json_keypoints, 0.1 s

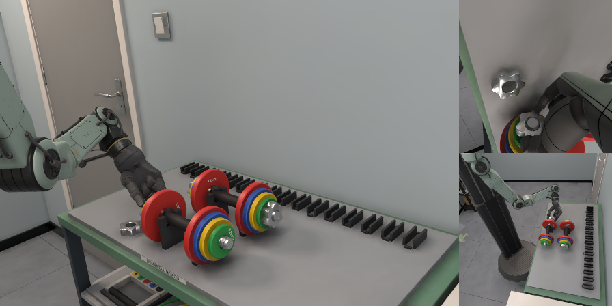R 324 317 86, 22 -91 -34, 53 41 -74, 27, tips 20 24 149, 22 87 150, 8 53 79, -14 49 71. Base. Camera 387 -696 554, 13 93 -33, 98 -17 -8
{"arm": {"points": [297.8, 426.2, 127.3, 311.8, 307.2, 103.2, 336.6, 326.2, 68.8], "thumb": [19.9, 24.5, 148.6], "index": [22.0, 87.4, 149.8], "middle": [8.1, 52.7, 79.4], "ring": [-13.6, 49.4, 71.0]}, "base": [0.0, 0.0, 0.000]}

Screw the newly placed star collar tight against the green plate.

{"arm": {"points": [301.5, 428.9, 123.9, 319.6, 313.3, 92.5, 337.4, 327.3, 68.6], "thumb": [23.2, 66.1, 135.1], "index": [26.2, 48.7, 136.3], "middle": [8.1, 53.7, 76.4], "ring": [-13.6, 50.4, 68.0]}}
